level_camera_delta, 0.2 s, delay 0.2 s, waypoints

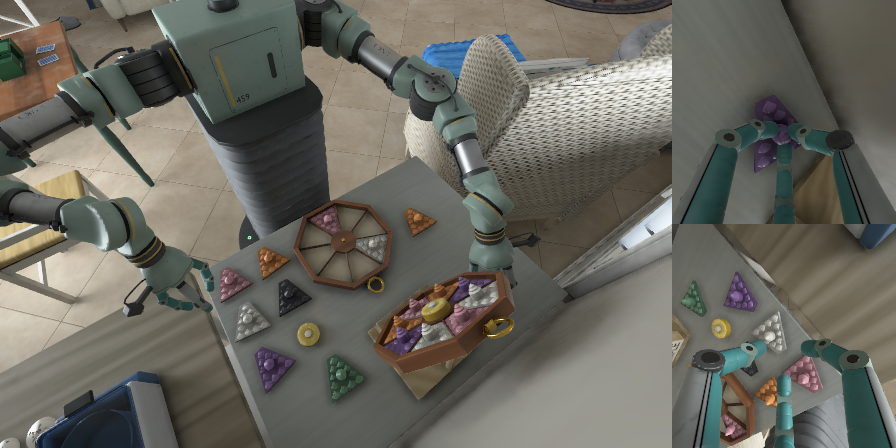R -314 630 200, 28 93 -25, -69 38 62, 46, tips 0 -31 146, 26 15 146, -27 16 147. L 364 718 253, 28 85 -45, 45 -53 -72, 15, tips 0 14 146, 15 -8 146, -14 -8 146. Base. Camera 763, -3 85 52, 100 3 0

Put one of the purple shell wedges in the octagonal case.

R500500500500499500499t500501500i500500500m499501500 L459463556500500500485t500482490i478511486m523512485 B500500500
